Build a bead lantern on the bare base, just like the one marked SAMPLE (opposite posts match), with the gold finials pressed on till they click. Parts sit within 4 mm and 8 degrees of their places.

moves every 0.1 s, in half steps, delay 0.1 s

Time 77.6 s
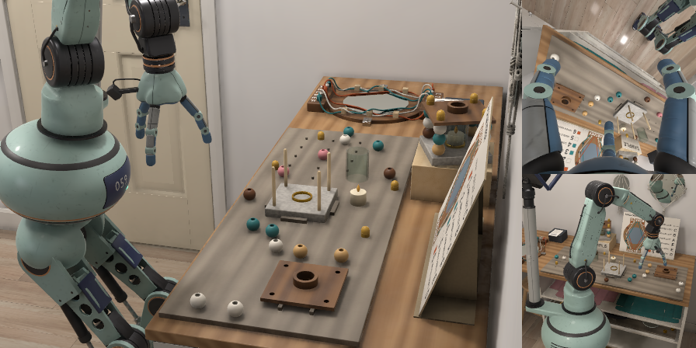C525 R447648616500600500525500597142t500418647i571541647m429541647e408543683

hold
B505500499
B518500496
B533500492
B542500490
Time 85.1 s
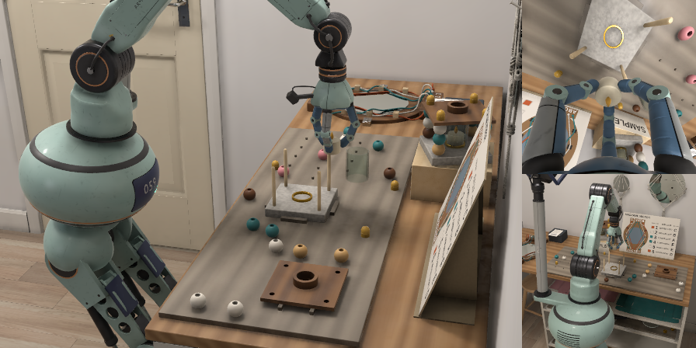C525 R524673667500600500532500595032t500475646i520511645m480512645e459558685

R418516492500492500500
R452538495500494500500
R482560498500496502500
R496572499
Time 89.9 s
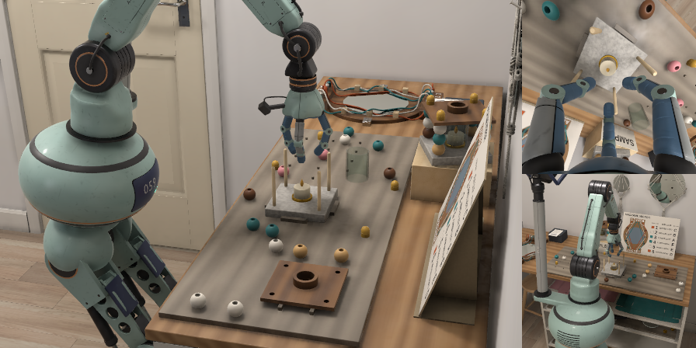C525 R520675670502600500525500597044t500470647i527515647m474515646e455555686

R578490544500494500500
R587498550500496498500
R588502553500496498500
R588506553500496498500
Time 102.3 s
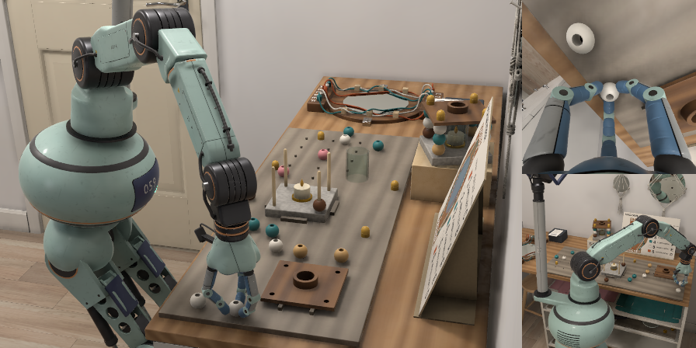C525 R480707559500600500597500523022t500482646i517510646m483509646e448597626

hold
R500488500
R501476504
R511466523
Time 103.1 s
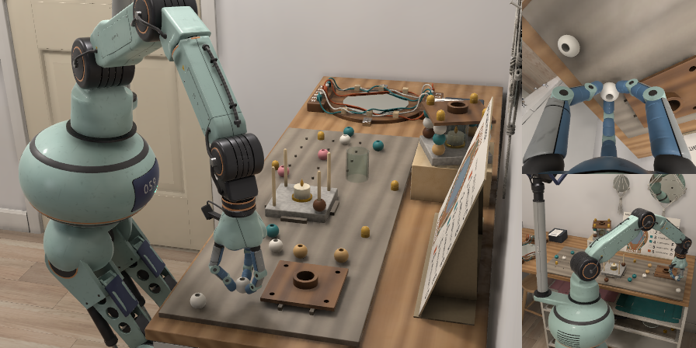C525 R486696571500600499597500523022t500481646i517510646m483509646e450583636

R542458585
R542458585
R540458585
R540458585
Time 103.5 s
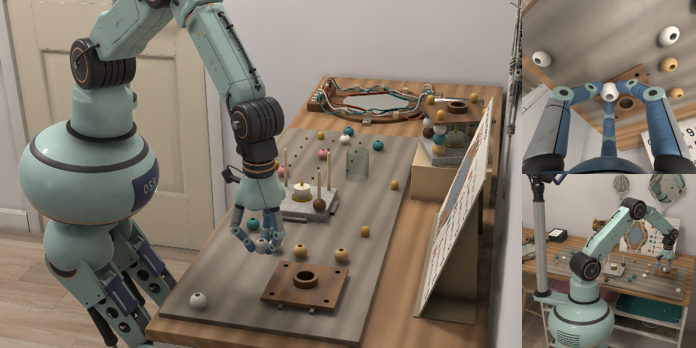C525 R495687590500600499597500523022t500482646i517510646m483510646e453571649

R543458583
R545456584
R542458585
R540462587
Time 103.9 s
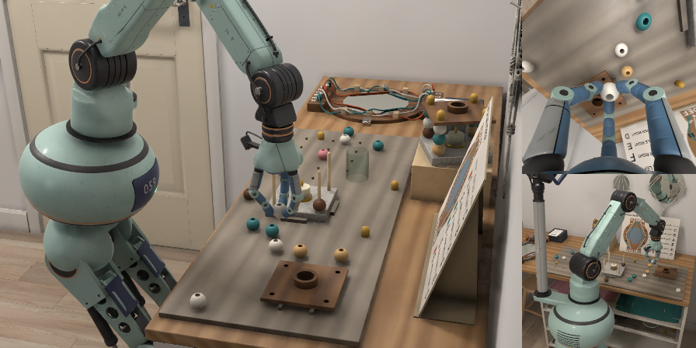C525 R504677608500600499597500523022t500482646i517510646m483510646e453563661

R542466585
R544474588
R545484590
R547490593
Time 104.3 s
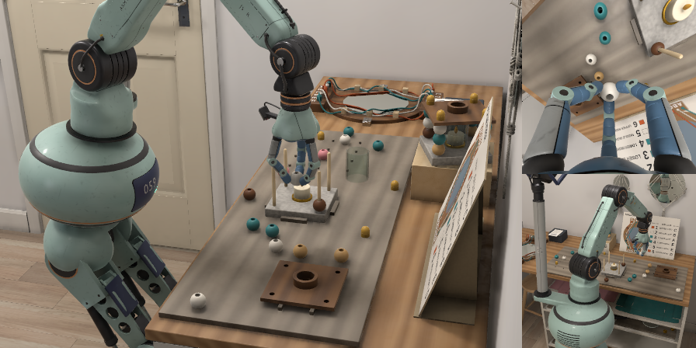C525 R513671628500600500597500523022t500482646i517510646m483510646e454559671

R545496590
R538498578
R531500562
R520500539
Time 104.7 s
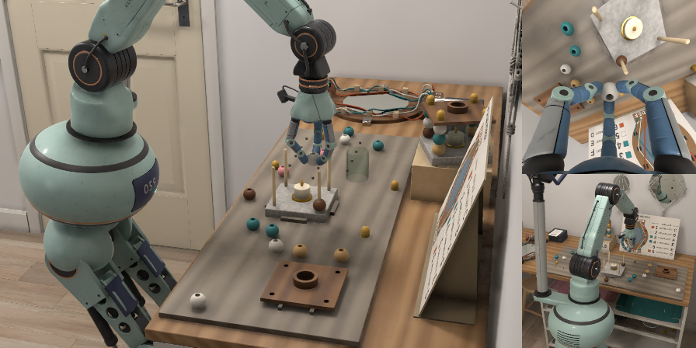C525 R522670647500600500597500523022t500482646i517510646m483510646e457558678

R512500521
hold
hold
R500500500
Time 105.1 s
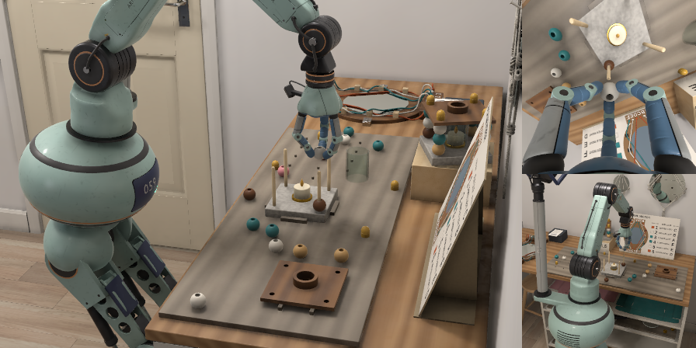C525 R525670651500600500597500523022t500482646i517510646m483510646e457559679

hold
hold
hold
R498514498
R498528498
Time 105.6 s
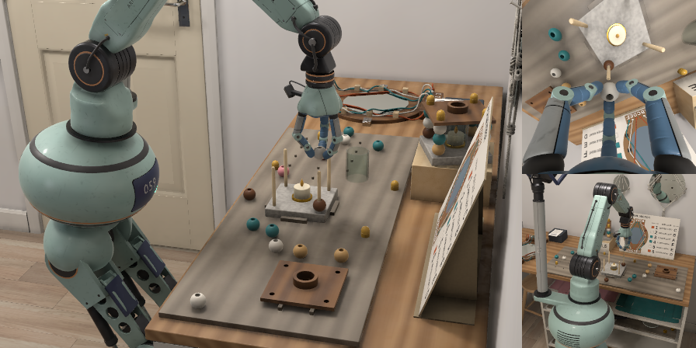C525 R525671651500600500597500523022t500482646i517510646m483510646e458559679

R498536500
R500534500
R500528500
R500524500
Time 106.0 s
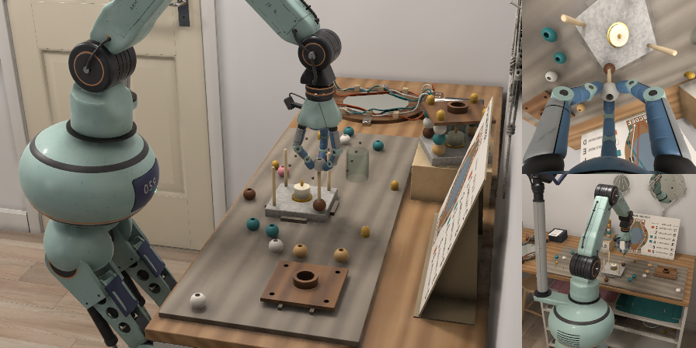C525 R525678651500600500597500523022t500482646i517510646m483510646e461562677

R500536500
R500552500
R500562500
R500560500
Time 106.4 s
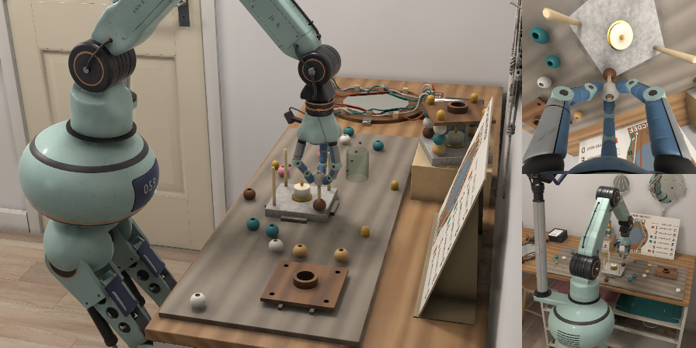C525 R524689651500600500597500523022t500481646i517510646m484510646e465566676

R500542500
R500524500t500509496i487493494m511494495
R500510500t500503499i495498498m504498499
R500504500t500499500i501500500m499501500
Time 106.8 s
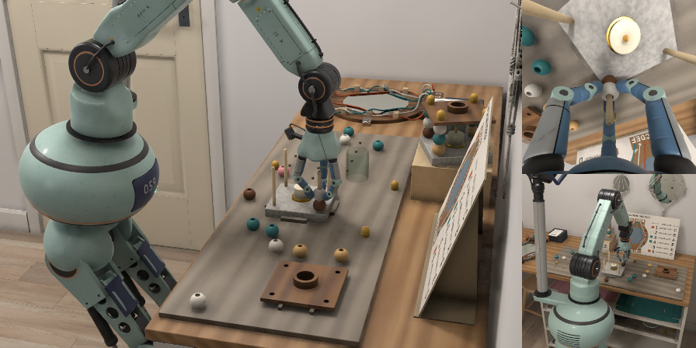C525 R524695651500600500597500523023t500481646i517510646m483510646e468570674

Rt500497500i503501500m497502500
Rt500495500i504502500m496503500
Rt500490500i508505500m492505500
Ri507504500m493504500
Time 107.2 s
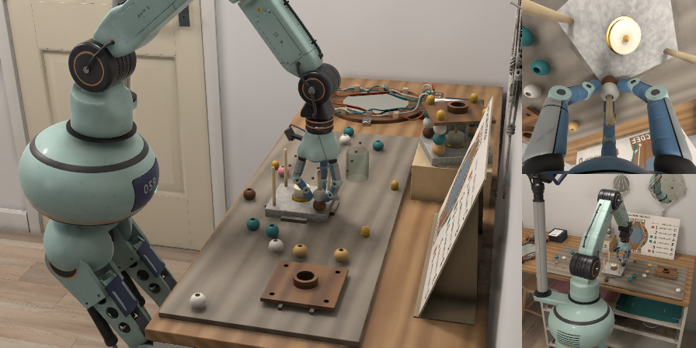C525 R524695651500600500597500523037t500473646i523513646m477513646e468570674

Ri505503500
R500498500
R500482500
R498462498
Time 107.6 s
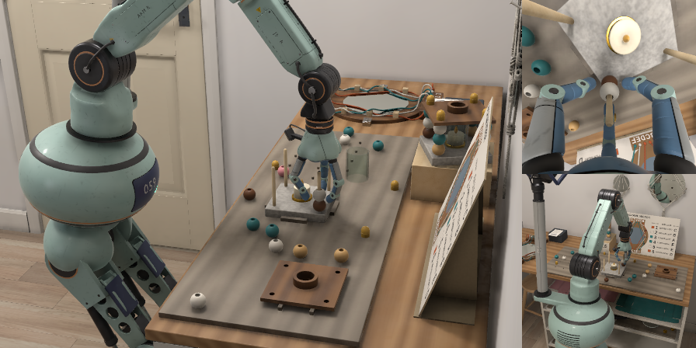C525 R524694651500600500597500523044t500470646i526515646m474515646e467569675

R490438491500496500500
R479418485500490500500
R471418481500486502500
R471436481500482502500
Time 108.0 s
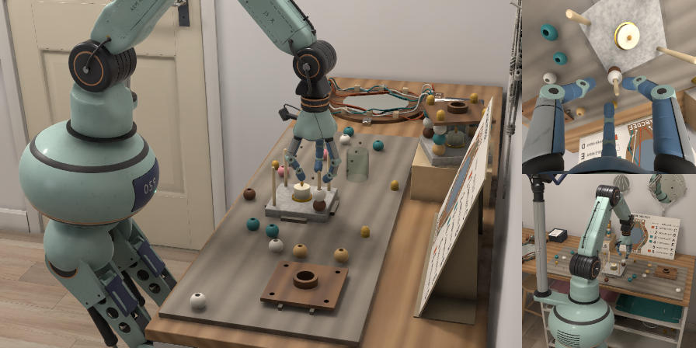C525 R520678648500600500596500530045t500470646i526515646m474515646e459560677

R470470479500480500500
R465504476500478500500
R450536466500478502500
R440556458500480502500
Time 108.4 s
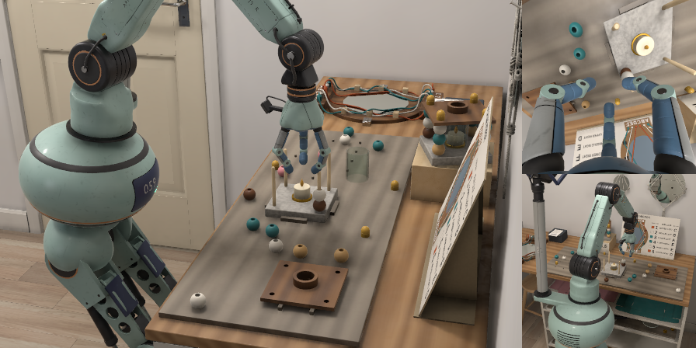C525 R512677642500600500589500545045t500470646i526515646m474515646e454557675

R434564454500480500500
R438566457500480500500
R458558470500484500500
R477548483500490502500
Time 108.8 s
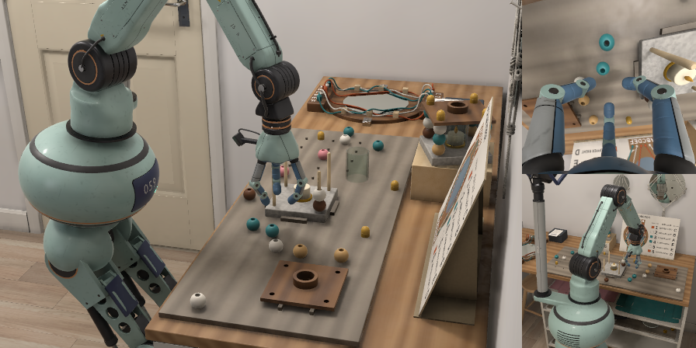C525 R500691633500600500582499557045t500470646i526515646m474515646e455561667

R489534493500494502500
R497522497
R500510500
hold
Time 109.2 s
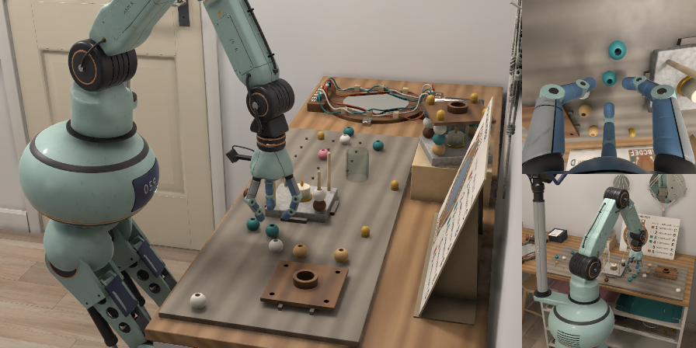C525 R498697632499600500581500559045t500470646i526515646m474515646e457564665

hold
hold
hold
R500514502t500504500i496498500m503498500
R500528502
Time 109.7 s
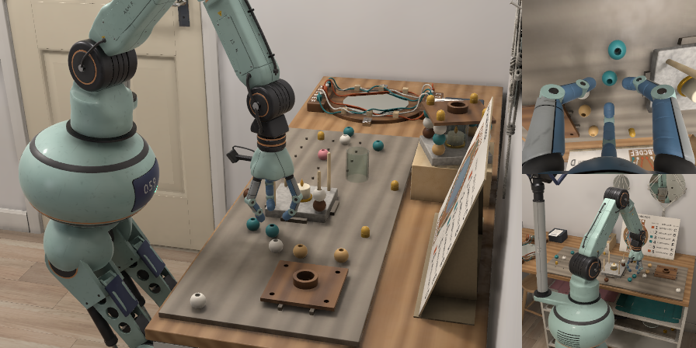C525 R498698632500600500581500559044t500470646i526515646m474515646e458565665

R498540502t500504500m503498500
R498544502i498499499m502498499
R500534502t500506498i492496497m508495497
R502518500t500510500i492495500m508495500
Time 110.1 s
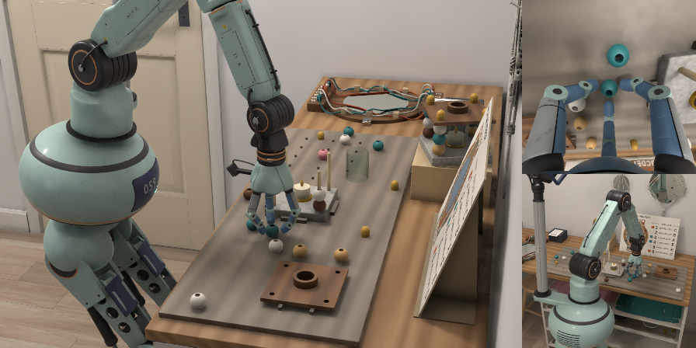C525 R498706633499600500581500559034t500475646i521513645m478512645e462570662

R500508500i492495501m508496501
Rt500499501i501500501m499501501
Rt500503497i494496496m506497496
Rt500508494i487492491m512493492
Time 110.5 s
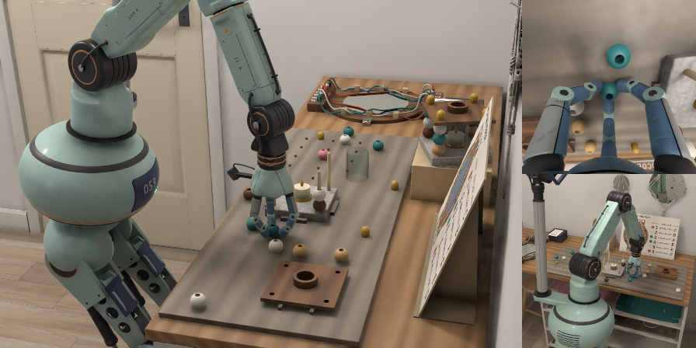C525 R498707633499600500581500559024t500480646i518510646m483510645e462570662

Rt500510495
Rt500509496i488494493
hold
hold
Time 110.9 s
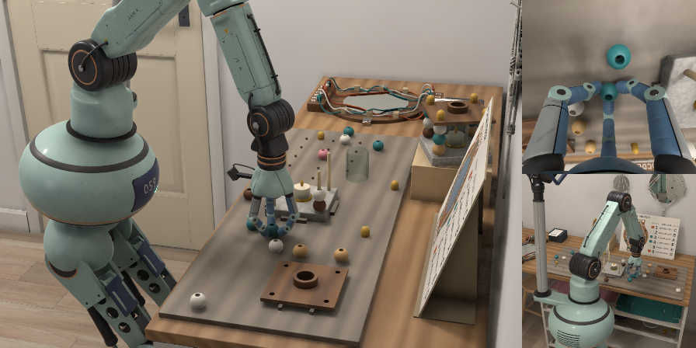C525 R498707633499600500581500559023t500480645i517510644m483509644e462570662

R500488500
R502472500
R512456509
R525442518
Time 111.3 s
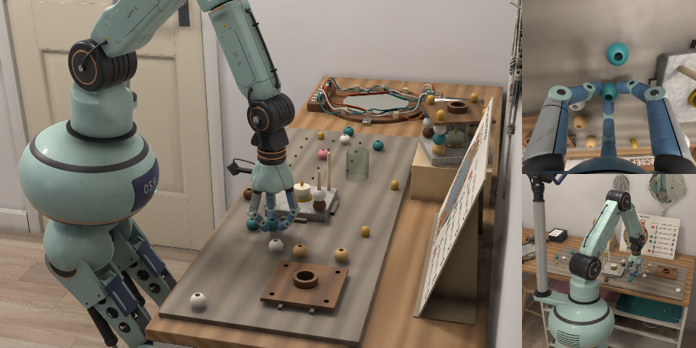C525 R499701633500600500581500559023t500480645i517510644m483509644e460567664

R535430524500500500500
R542424530
R546420531
R548422531
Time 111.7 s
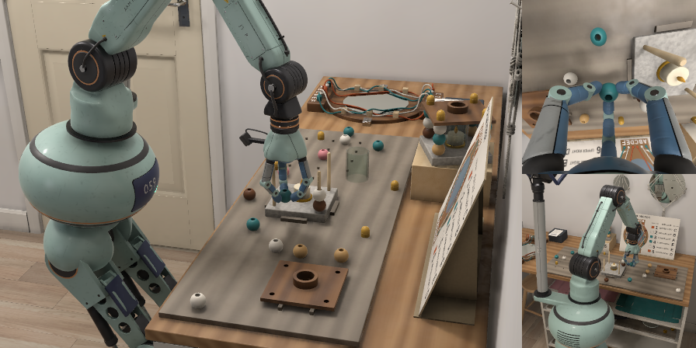C525 R509682640500600500581500559023t500480645i517510644m483509644e456560672

R553428537
R557440540
R555458537
R546478531
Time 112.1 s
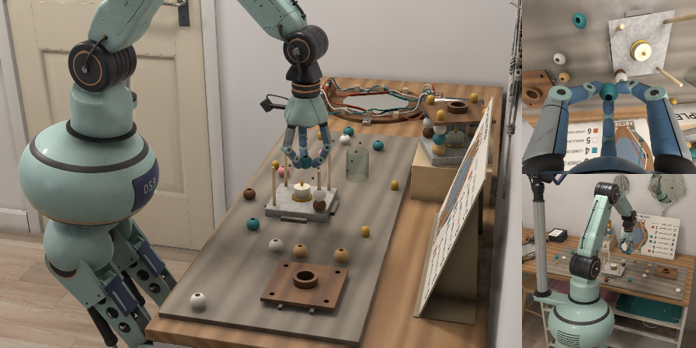C525 R520671648500600500581500559023t500480645i517510644m483509644e456558678

R532490520m512496494
R518496510
R507500504
hold
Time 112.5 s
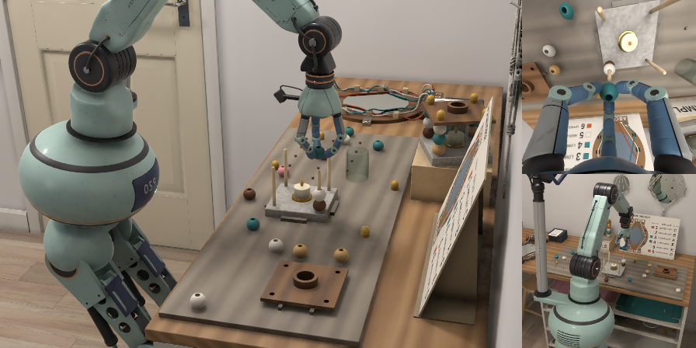C525 R525670651500600500581500559023t500480645i517510644m484510644e458559679

R500500500
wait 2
R500516500
R500530500
R500536500
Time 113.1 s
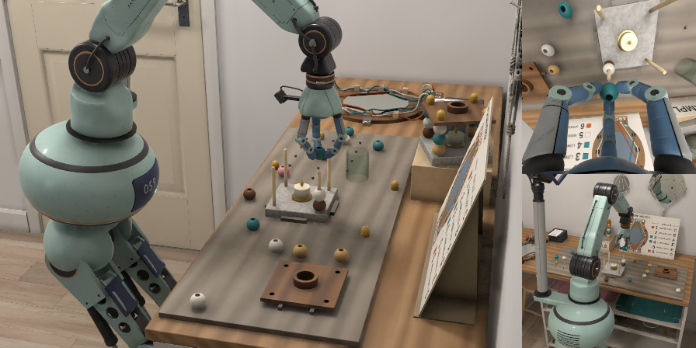C525 R525672651500600500581500559023t500480645i517510644m484510644e459560678

R500534500
R500528500
R500528500
R500538500
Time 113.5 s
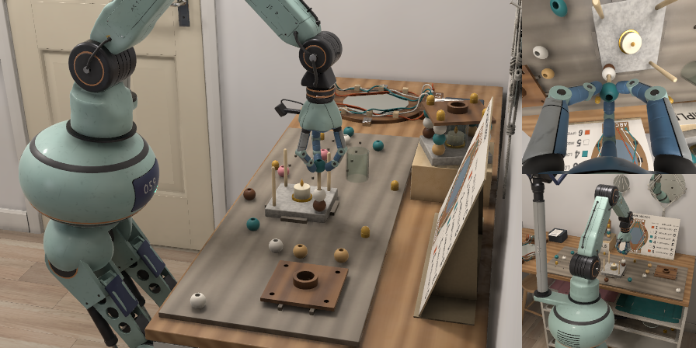C525 R525679651500600500581500559023t500480645i517510644m484510644e462563677

R500548500m510494495
R500540500
R500524500t500506497i491495496m508496496
R500510500t500502499i497498499m503499499
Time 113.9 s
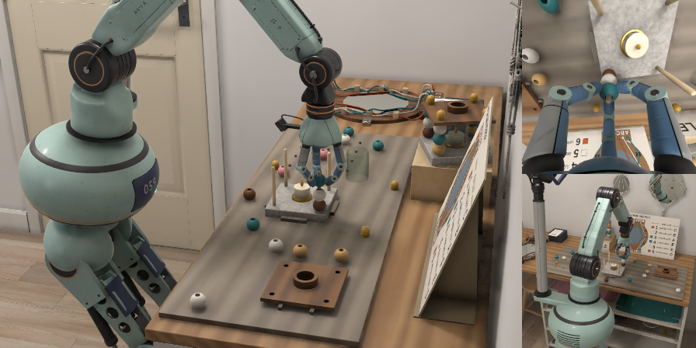C525 R525688651499600500581500559023t500480645i517510644m483509644e465567676

R500504500t500499500i501501500m499501500
Rt500497500i503502500m498502500
Rt500495500i504502500m496503500
Rt500492501i506504501m493504501
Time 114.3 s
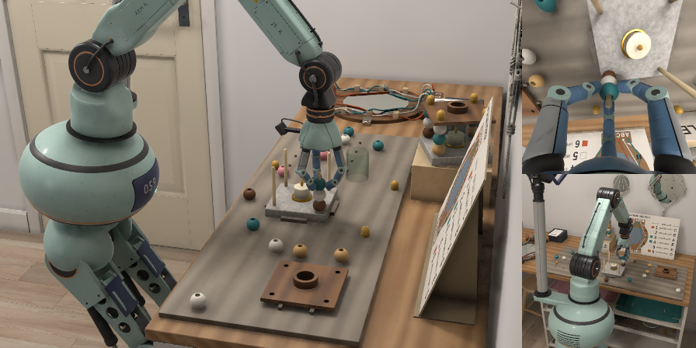C525 R525689651500600500581500559027t500478645i519511645m482511644e466567676

Ri506503501
R500498500i504502501m495503501
R500484500m497501501
R500466498i501501501
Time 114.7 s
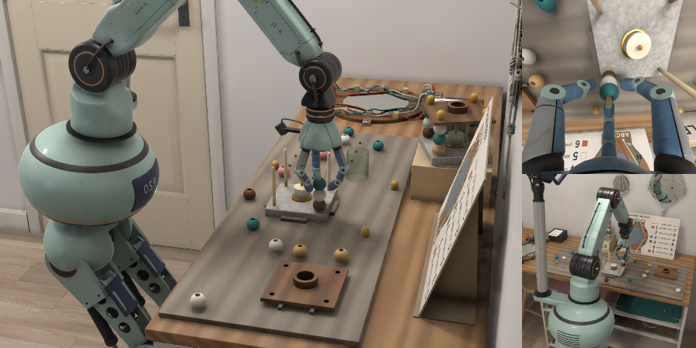C525 R525688651500600500581500559042t500471646i525514646m475514646e465566676

R502444492
R502430484500498500500t500499501
R506442466500496500500
R510466447500494500500
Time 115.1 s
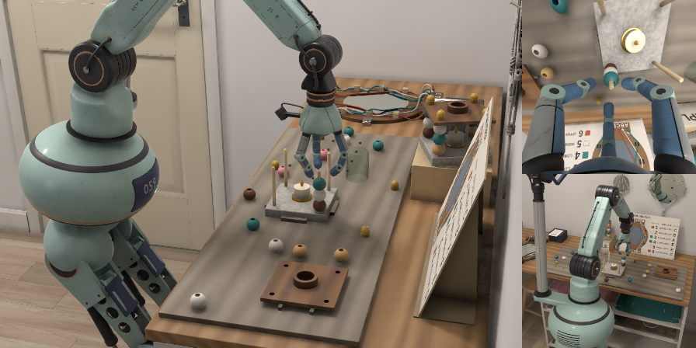C525 R525676648500600500580500560043t500470647i526515647m474514646e460562676

R512496427500494502500
R516518413500494500500
R516534409500494500500
R515540409500496500500
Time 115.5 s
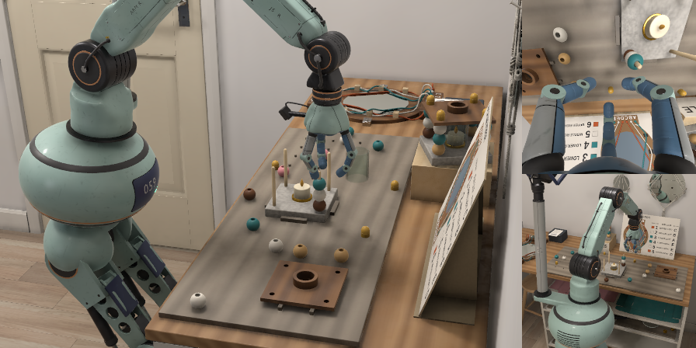C525 R528676631500600500577500564044t500470647i526515647m474514646e464569667

R516544411498496500500
R516548413498494500500
R514548421498494500500
R512548431498494498500
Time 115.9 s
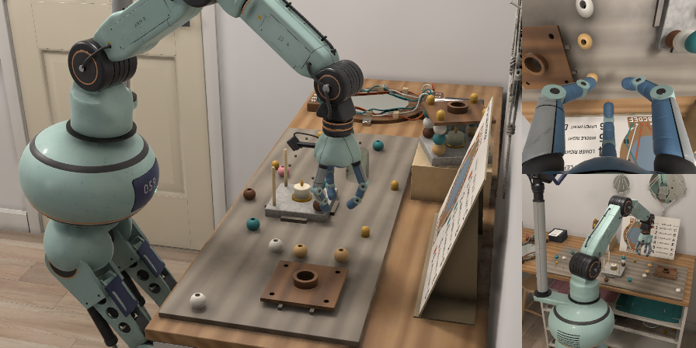C525 R531686612499600501575500567044t500470647i526515647m474514646e470584656

R508542455498496498500
R505538479
R501528494498498500500
R500518500
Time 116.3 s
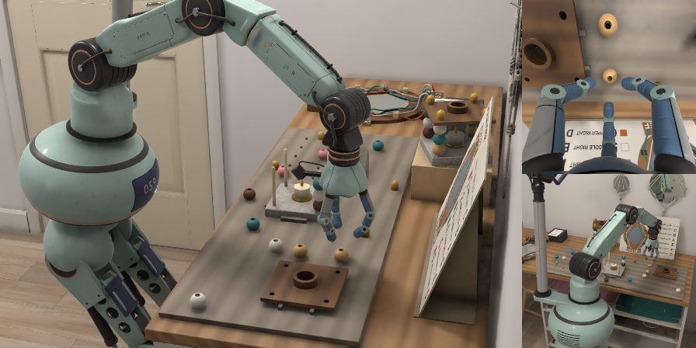C525 R533695604500600500573500569044t500470647i526515647m474514646e472592651

R500508500
hold
R500500500
hold
hold
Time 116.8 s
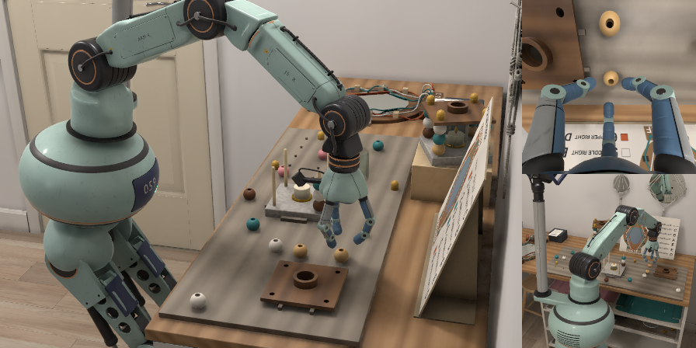C525 R533696604500600500572500569044t500470647i526515647m474514646e472592651

R500514502t500505500i496498500m504499501
R499528504
R499540506t500502499i499499500m501500500
R499546504t500505498i494496498m505497498
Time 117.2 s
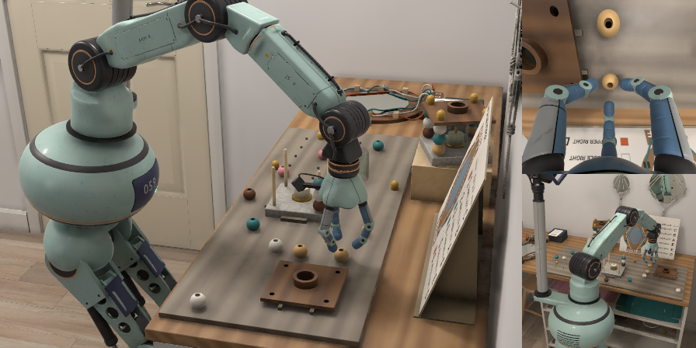C525 R533702605500600500572500569037t500474647i523513647m477514647e473595651

R500538502t500506500i496497500m505497500
R502520500t500504500i497498500m503498500
R500508500t500504499i494497498m506496498
R500502500t500510496i486492494m514492494
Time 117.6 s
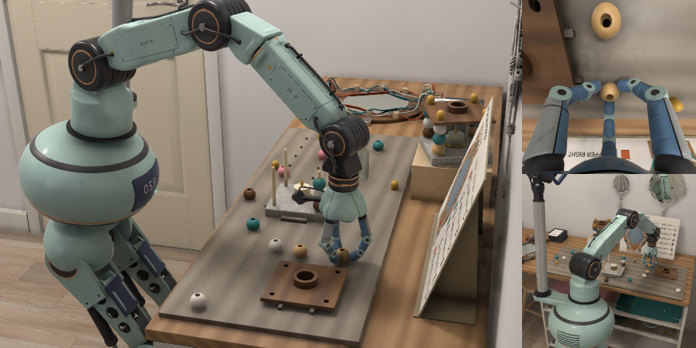C525 R533707605500600500572500569027t500479646i519511646m481511646e474598650

Rt500512495i484490492m516490492
Ri485492493m515492493
hold
hold
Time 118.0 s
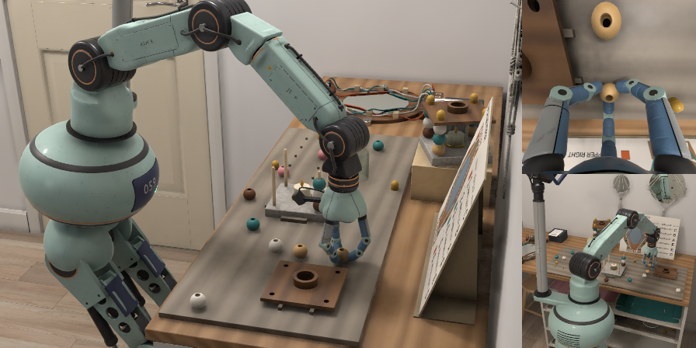C525 R533707605500600500572500569022t500481645i517510645m483509645e474598650

Ri486492493
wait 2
R500486502
R501472506
R500458529
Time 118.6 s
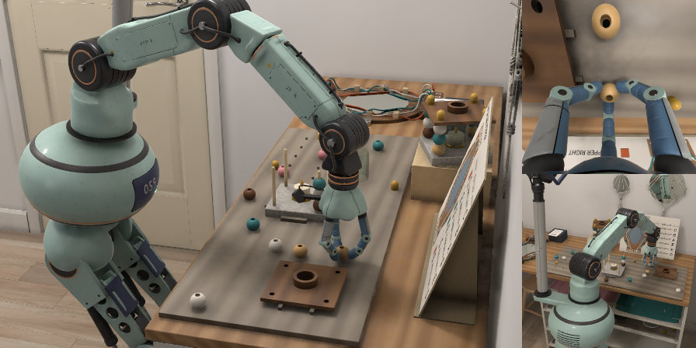C525 R533704605500600500572500569022t500481645i517510645m483509645e473596651

R498450553
R500442574
R499440586
R498440592
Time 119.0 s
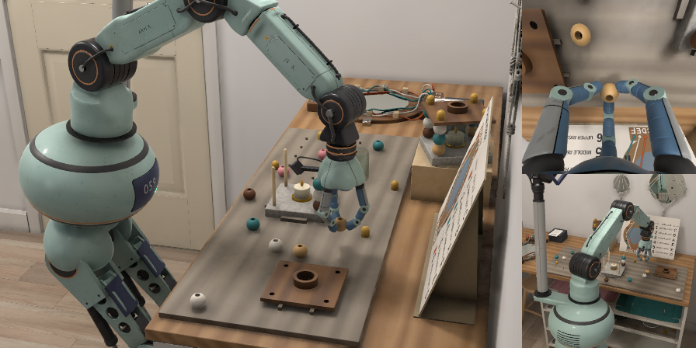C525 R533690623500600499572500569022t500481645i517510645m483509645e471581660

R500442592
R500440592
R499440594
R499446596
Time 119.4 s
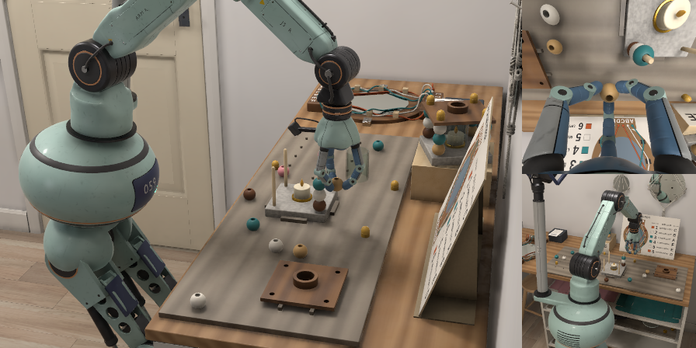C525 R532679641500600499572500569022t500481645i517510645m483509645e466568673

R500454598
R499464602
R499474602i486491492m514494493
R499486594
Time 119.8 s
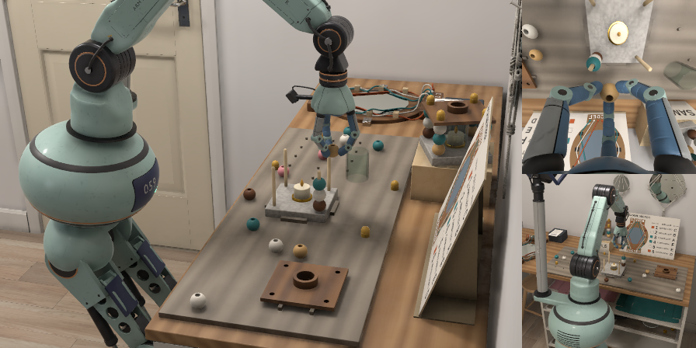C525 R532671663500600499572500569022t500481645i517509645m483509645e461560683

R500496580
R501500551
R500500527
R500500510
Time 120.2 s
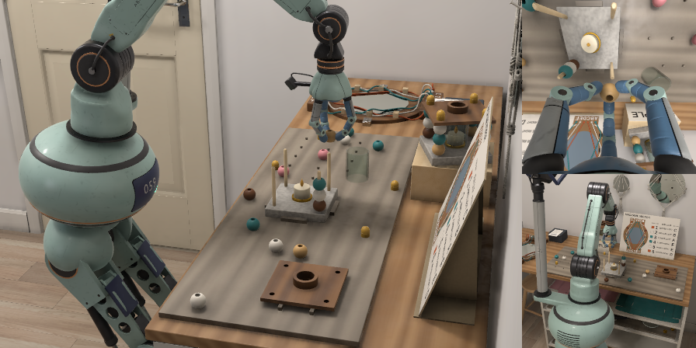C525 R532670675500600499573501569022t500481645i517509645m483510645e460559688

hold
hold
hold
hold
R500512502
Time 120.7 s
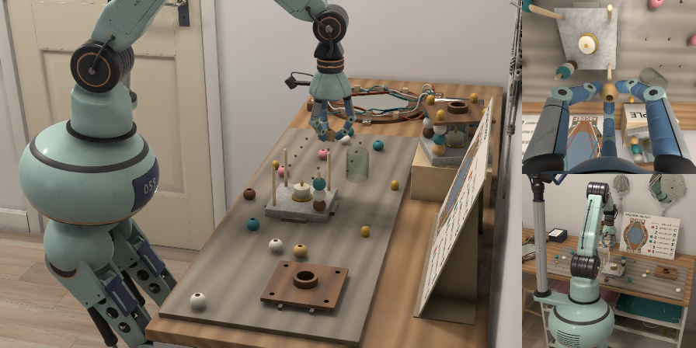C525 R532670676500600500572500569022t500481645i517509645m483510645e460559688

R500526502
R500534502
R500534500
R498526500
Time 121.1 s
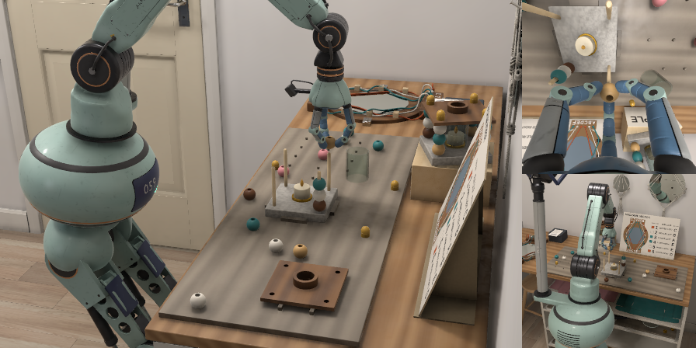C525 R532677676500600500572500569022t500481645i517509645m483510645e463561688

R498524500
R500532500
R502546500
R500562500
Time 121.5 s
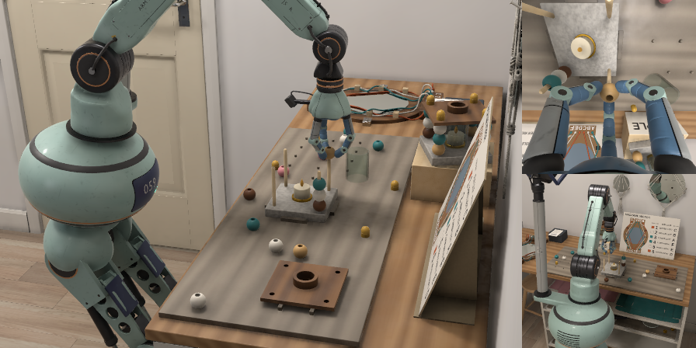C525 R532686676500600500572500569022t500481645i517509645m483510645e467564687

R500570500
R500568500
R500558500
R500540500
